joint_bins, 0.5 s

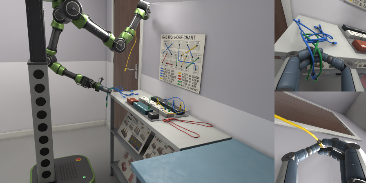R joints -8 52 98 44 -91 -46, 704 60 1550, 31 92 25, -43 -10 90, 0, tips 0 -8 130, 12 12 132, -12 0 128. L joints -27 -26 94 114 -26 -7, 427 39 890, 90 -17 -40, -10 -98 19, 0, tips 0 4 129, 12 -2 131, -12 -3 130. Torso joints 744. Base. Camera -108 -1627 1334, 41 88 -24, 91 -41 3

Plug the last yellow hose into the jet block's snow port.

128 128 128 128 128 128 0 128 128 128 128 128 128 128 128 128 128 128 128 128 128 128 0 128 128 128 128 128 128 128 128 128 128 128 128 128
